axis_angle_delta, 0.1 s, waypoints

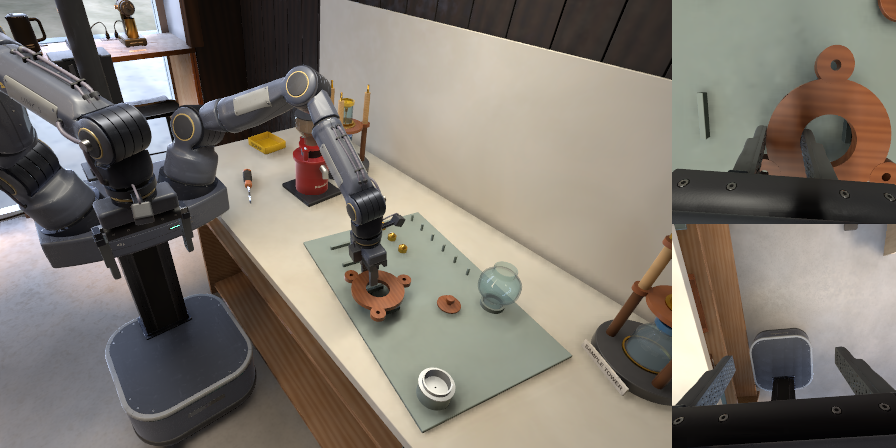R 511 -57 318, 0 0 -100, 0 -100 0, 110. L 570 407 65, 3 13 -99, 97 -25 0, 37. Base. Camera 1094 -131 781, -62 50 -60, 60 80 4

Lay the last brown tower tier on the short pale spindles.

right position: 0.0 0.0 0.0; rotation: 0.64 -0.76 -0.03 0.1
left position: -4.2 3.8 8.6; rotation: 0.43 0.04 0.90 0.5; gripper: 0.0
base: -0.1 0.0 0.0
